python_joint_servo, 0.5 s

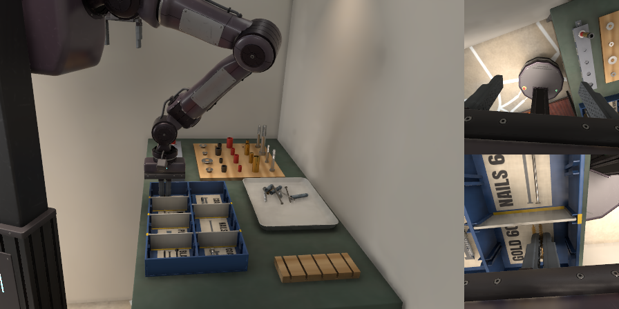R joints 15 75 -83 122 -30 -43 87, 165 -268 19, 0 0 -100, -39 92 0, 4. L joints 122 11 -114 85 -76 33 161, 511 35 396, 0 0 -100, 0 -100 0, 110. Torso joints 917. Base. Camera -765 -666 571, 90 20 -37, 24 -97 6
right.servo_j([0.264, 1.312, -1.452, 2.134, -0.532, -0.755, 1.519])
right.gripper.move(0.004)
left.servo_j([2.129, 0.201, -1.993, 1.486, -1.324, 0.567, 2.810])
left.gripper.move(0.110)
torso.move(0.917)
base.move(0.000, 0.000, 0.000)

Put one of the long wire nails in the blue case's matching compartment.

right.servo_j([0.266, 1.327, -1.447, 2.154, -0.545, -0.758, 1.531])
right.gripper.move(0.019)
